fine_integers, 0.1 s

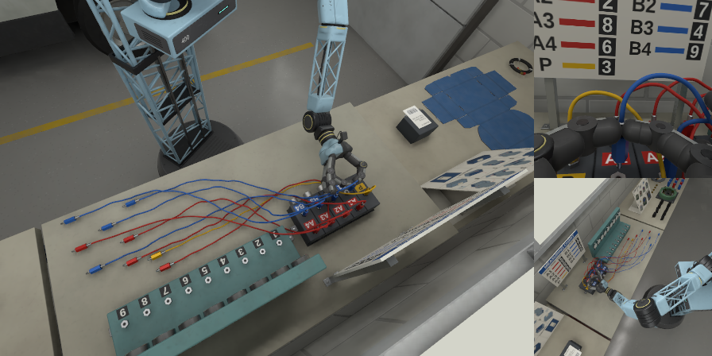R 880 -96 143, 81 -58 0, -58 -81 1, 0, tips 0 -13 159, 30 93 177, 0 9 161, -30 93 177. Base. Camera 796 -588 907, -19 40 -89, 84 54 6
88017,-9616,14333,18643,-5913,18661,0,0,-1332,15896,3034,9334,17683,0,871,16144,-3034,9275,17707,0,0,0

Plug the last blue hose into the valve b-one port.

87970,-9684,13438,18723,-5966,18616,0,0,-129,15166,3034,9435,17583,0,-1025,14923,-3034,9474,17607,-3,0,-2
